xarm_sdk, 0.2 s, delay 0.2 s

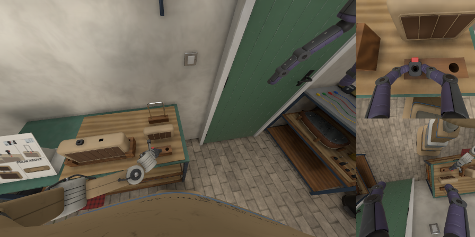R 312 -265 1445, 0 0 -100, 0 100 0, 126, tips 0 -74 146, 0 74 147. L 388 175 857, 56 12 -82, 21 -98 0, 23, tips 0 19 145, 0 -21 145. Base. Head 2 52. Camera 89 2 1588, 61 2 -79, 3 -100 0
right.set_servo_cartesian([312.2, -264.7, 1445.4, 180.0, -0.1, 179.9])
right.set_gripper_position(850)
right.move_thumb(0.0, -74.4, 146.1)
right.move_index(0.0, 73.6, 146.7)
left.set_servo_cartesian([388.0, 175.2, 857.2, 180.0, -35.0, 12.1])
left.set_gripper_position(156)
left.move_thumb(0.0, 19.2, 145.0)
left.move_index(0.0, -20.5, 145.4)
base.move(0.0, 0.0, 0.0)
head.move(1.9, 52.0)

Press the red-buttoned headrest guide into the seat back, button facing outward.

right.set_servo_cartesian([312.1, -264.6, 1445.5, 180.0, 0.0, 179.9])
left.set_servo_cartesian([387.5, 175.9, 887.6, 180.0, -35.0, 11.6])
left.set_gripper_position(57)
left.move_thumb(0.0, -7.9, 131.6)
left.move_index(0.0, 19.5, 123.4)
head.move(1.8, 51.9)
